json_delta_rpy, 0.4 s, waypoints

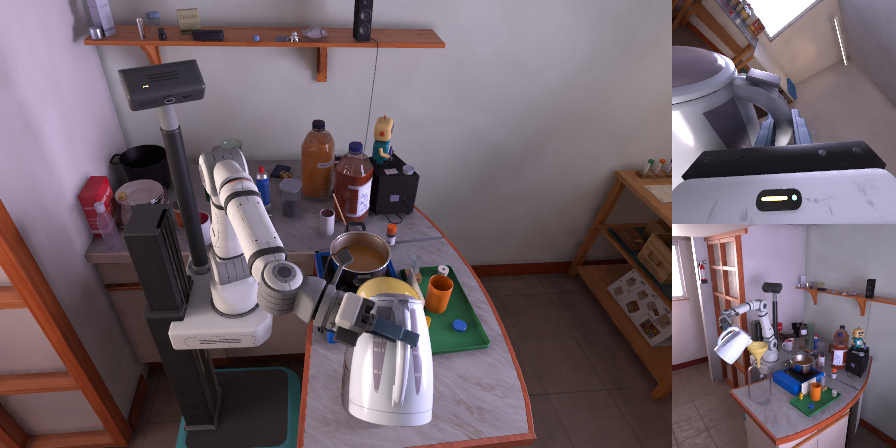R 442 -530 1460, 92 -35 -20, 1 -48 88, 21. Base. Camera 275 -935 2037, 8 77 -63, 100 -7 4

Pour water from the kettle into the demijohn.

{"arm": {"position": {"x": -1.6, "y": 6.1, "z": 6.0}, "rotation": {"roll": -1.0, "pitch": -0.3, "yaw": 0.5}, "grip": 0.00}, "base": {"forward": 0.4, "left": 0.0, "turn_left": 0.0}}
